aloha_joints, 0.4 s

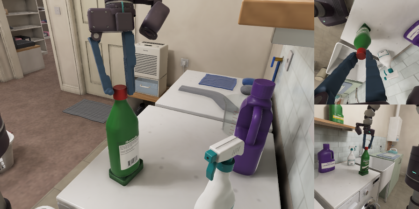R joints 25 12 -6 23 -6 16 79, 512 -257 286, -1 -25 -97, 100 -4 0, 34. Torso joints 385. Camera 399 -722 500, 34 81 -47, 93 -37 3
[0.433, 0.212, -0.104, 0.403, -0.100, 0.272, 1.375, 0.29, 0.385]

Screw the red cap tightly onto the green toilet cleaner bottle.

[0.438, 0.217, -0.110, 0.403, -0.092, 0.270, 1.400, 0.00, 0.384]
